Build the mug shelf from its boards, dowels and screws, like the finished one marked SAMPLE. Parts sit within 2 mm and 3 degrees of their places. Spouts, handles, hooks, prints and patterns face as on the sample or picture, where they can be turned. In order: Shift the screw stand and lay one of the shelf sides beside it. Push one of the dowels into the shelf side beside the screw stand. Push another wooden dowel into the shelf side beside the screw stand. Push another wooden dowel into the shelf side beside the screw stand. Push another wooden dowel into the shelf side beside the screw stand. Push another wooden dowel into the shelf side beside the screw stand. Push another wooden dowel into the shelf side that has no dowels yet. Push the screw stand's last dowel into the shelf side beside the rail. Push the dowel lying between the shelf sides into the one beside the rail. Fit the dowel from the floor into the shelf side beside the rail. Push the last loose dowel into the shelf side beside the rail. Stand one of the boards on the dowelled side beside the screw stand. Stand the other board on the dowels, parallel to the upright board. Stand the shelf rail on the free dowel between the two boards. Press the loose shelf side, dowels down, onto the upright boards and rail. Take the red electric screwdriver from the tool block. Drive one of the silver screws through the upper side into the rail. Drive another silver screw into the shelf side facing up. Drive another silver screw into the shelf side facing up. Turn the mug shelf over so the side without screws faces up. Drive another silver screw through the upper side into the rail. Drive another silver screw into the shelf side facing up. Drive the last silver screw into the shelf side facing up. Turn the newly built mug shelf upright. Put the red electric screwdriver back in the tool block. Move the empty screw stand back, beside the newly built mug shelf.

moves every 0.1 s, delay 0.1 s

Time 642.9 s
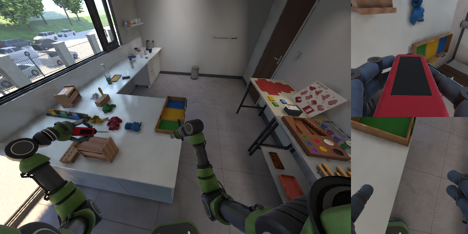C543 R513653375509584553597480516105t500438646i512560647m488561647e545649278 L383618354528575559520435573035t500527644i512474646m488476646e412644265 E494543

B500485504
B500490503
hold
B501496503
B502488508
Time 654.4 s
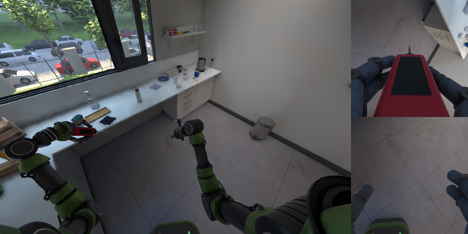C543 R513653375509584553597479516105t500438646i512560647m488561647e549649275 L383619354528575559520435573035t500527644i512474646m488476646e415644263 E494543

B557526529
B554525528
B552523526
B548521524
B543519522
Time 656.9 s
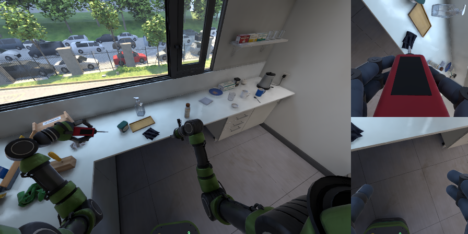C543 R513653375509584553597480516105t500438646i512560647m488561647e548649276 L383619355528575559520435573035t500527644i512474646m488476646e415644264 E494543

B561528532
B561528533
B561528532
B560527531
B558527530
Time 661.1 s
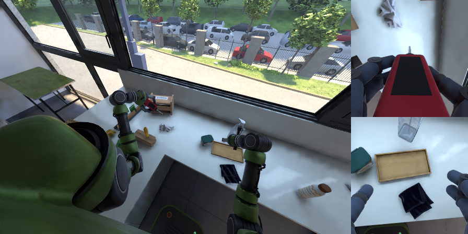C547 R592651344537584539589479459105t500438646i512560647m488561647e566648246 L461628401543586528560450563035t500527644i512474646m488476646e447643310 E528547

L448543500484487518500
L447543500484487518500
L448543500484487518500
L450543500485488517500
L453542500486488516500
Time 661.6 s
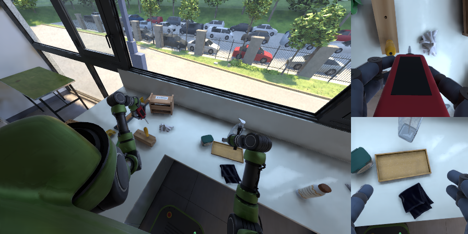C547 R592651344537584539589479459105t500438646i512560647m488561647e566648246 L439648402516598511555482581035t500527644i512474646m488476646e444642311 E528547

L462542500489490513500
L472540500492493510500
L485535499
L493529498
L499518498
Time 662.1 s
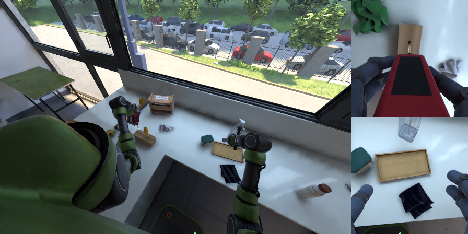C547 R593651344538584539589479459105t500438646i512560647m488561647e566648246 L425665402500600499547501588035t500527644i512474646m488476646e444642312 E528547

L500508498500500501500
hold
hold
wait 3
L500497499
hold
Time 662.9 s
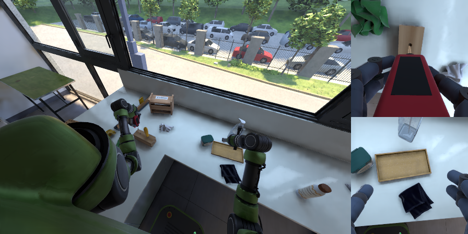C547 R592651344538584539589479459105t500438646i512560647m488561647e566648246 L425669402499600498547502588035t500527644i512474646m488476646e444643310 E528547

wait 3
L501497499
hold
hold
L502504499
L502511499
L502515499
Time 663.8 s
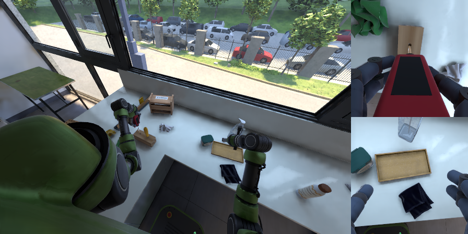C547 R593651344538584539589479459105t500438646i512560647m488561647e566648246 L425669402499600498547502588035t500527644i512474646m488476646e444642311 E528547

L501515499
L501516498501500500500
L501518498
L501523498
L500526498
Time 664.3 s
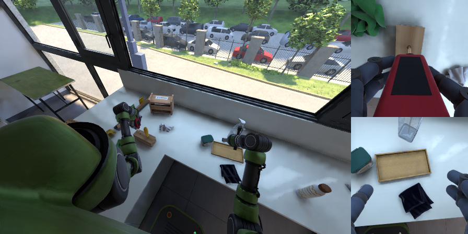C547 R592651344538584539589479459105t500438646i512560647m488561647e566648246 L425677402499600499547501588035t500527644i512474646m488476646e445644308 E528547

L500528499
L500527499
L501523499
L501516499
hold
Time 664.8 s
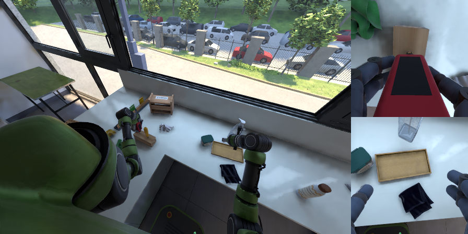C547 R593651344538584539589479459105t500438646i512560647m488561647e566648246 L425689402499600498547502588035t500527644i512474646m488475646e446645307 E528547

L501502499
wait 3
L501499499t500472489i500522493m500524491
Lt500490498i500508499m500509498
Lt500501500i500499500m500499500
Lt500502500i500498500m500498500
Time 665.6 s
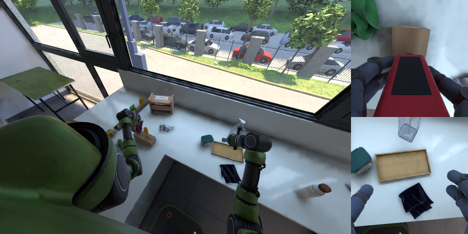C547 R593651345538584539589479459105t500438646i512560647m488561647e566648246 L425690402499600499547502588037t500528644i512473647m488474646e446645306 E528547

Lt500503500i500497500m500497500
Lt500504500i500497500m500497500
Lt500508501i500492500m500491500
Li500492500
Li500492499m500494500
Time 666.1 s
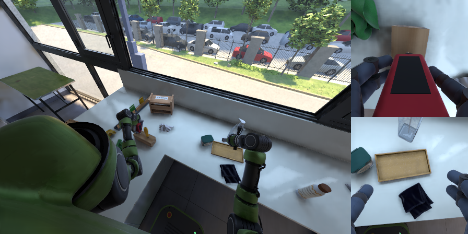C547 R592651345538584539589479459105t500438646i512560647m488561647e566648246 L425690402499600499547501588050t500534645i512466647m488468647e446645306 E528547

Li500495499
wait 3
Li500501500
hold
Li500502500
Li500502500
Li500503501
hold
Li500502501
hold
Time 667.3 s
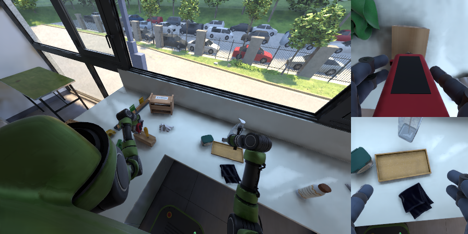C547 R592651345538584539589479459105t500438646i512560647m488561647e566648246 L425690402499600499547501588056t500537645i512463647m488464646e446645306 E528547

L500500499i500501500
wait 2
L500493499
L501485499
L501473499
L501463499i500500499
L500454499
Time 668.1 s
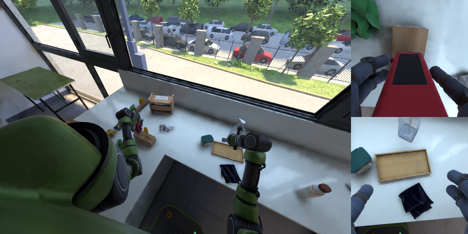C547 R592652344538584539589479459105t500438646i512560647m488561647e566648246 L425687402499600499547501588056t500537645i512464647m488464646e446645306 E528547

L500447499i500499500
L500444499
L500444498
L500453498
L500463498
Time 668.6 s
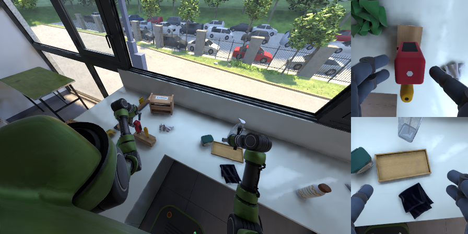C547 R592651344538584539589479459105t500438646i512560647m488561647e566648246 L425666402499600499547501588056t500537645i512463647m488464646e444642311 E528547

L501478498
hold
hold
hold
L500499499
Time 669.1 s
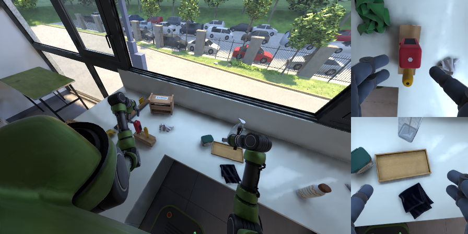C547 R592651344538584539589479459105t500438646i512560647m488561647e566648246 L425657402499600499547501588057t500537645i512463647m488464646e443640314 E528547

hold
hold
hold
hold
hold
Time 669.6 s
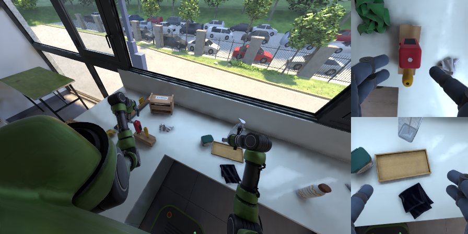C547 R592651344538584539589479459105t500438646i512560647m488561647e566648246 L425657402499600499547501588057t500537645i512463647m488464646e443640314 E528547

hold
hold
hold
hold
hold
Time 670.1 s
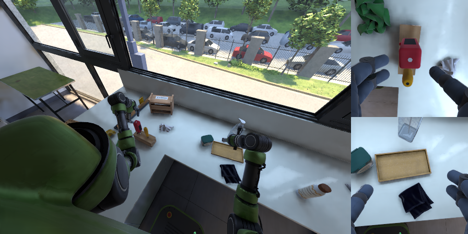C547 R592651344538584539589479459105t500438646i512560647m488561647e566648246 L425657402499600499547501588057t500537645i512463647m488464646e443640314 E528547

done
